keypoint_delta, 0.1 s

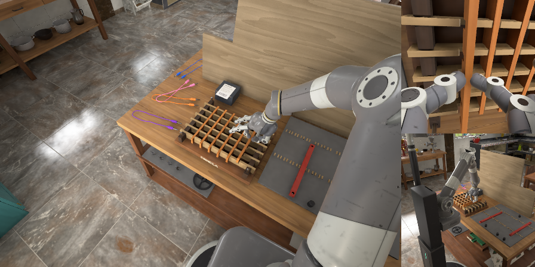R 240 751 531, -14 98 17, -83 -21 52, 4, tips 0 -15 175, 30 94 177, 0 13 177, -30 99 175. Base. Camera 872, 0 81 59, 100 0 0

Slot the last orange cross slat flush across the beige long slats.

R498501501501499500508502496t500513494i500500500m500481491r500500500 B500500500
